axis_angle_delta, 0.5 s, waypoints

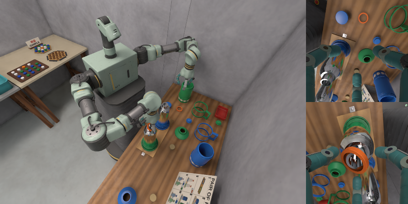R 415 -44 280, 0 0 -100, -88 47 0, 68, tips 0 -42 146, 36 21 147, -36 21 146. L 370 329 344, 0 -1 -100, 42 91 -1, 61, tips 0 39 147, 34 -19 147, -34 -19 147. Base. Camera 698 -355 1025, -42 47 -78, 71 70 4

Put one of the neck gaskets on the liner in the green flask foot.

right position: 0.0 0.0 0.0; gripper: 5.6; thumb: 0.0 0.7 0.0; index: -0.5 -0.4 0.0; middle: 0.5 -0.3 0.0
left position: 0.0 0.0 0.0; gripper: 6.2; thumb: 0.0 0.0 0.0; index: 0.0 0.0 0.0; middle: 0.0 0.0 0.0
base: 0.0 0.0 0.0
